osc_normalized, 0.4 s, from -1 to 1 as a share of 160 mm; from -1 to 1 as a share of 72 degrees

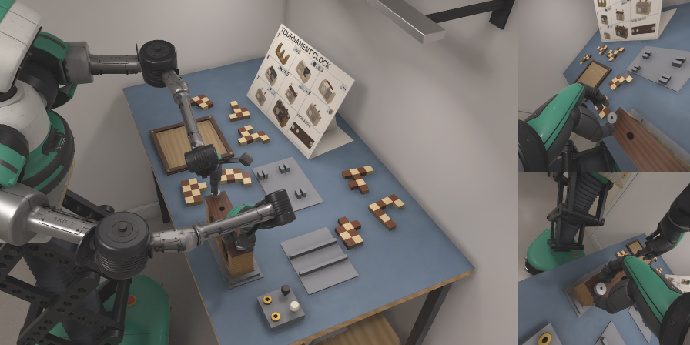R 512 -126 139, 0 2 -100, -75 66 1, 34, tips 15 22 125, 24 72 126, 6 71 125, -10 41 66, -22 39 59. L 450 51 167, 0 1 -100, -1 -100 -1, 37, tips 15 -21 124, 24 -72 126, 7 -73 125, -10 -40 66, -22 -39 59. Base. Camera 520 -858 1096, 4 71 -70, 100 -5 0

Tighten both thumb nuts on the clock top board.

[-0.001, 0.003, -0.005, 0.000, -0.002, 0.138, 0.29, 0.000, 0.000, 0.000, 0.000, 0.000, 0.000, 0.000, 0.000, 0.000, 0.000, 0.000, 0.000, 0.000, 0.000, 0.000, 0.000, -0.001, -0.019, -0.006, -0.001, 0.068, 0.24, 0.000, 0.000, 0.000, 0.000, 0.000, 0.000, 0.000, 0.000, 0.000, 0.000, 0.000, 0.000, 0.000, 0.000, 0.000, 0.000, 0.000, 0.000]
